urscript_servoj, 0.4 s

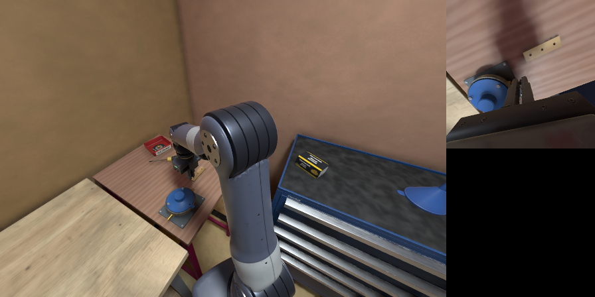R joints -10 26 87 -1 66 -19, 488 76 87, 2 -1 -100, 49 -87 2, 8. Torso joints 476. Base. Camera 19 121 612, 71 -30 -64, -39 -92 0
servoj([-0.1810, 0.4567, 1.5224, -0.0144, 1.1455, -0.3247])
rq_move(237)
set_torso([0.476])
set_base([0.000, 0.000, 0.0000])

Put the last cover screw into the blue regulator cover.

servoj([-0.3028, 0.2477, 1.7582, -0.0079, 1.1280, -0.3352])
rq_move(255)
set_base([0.000, 0.000, -0.0001])
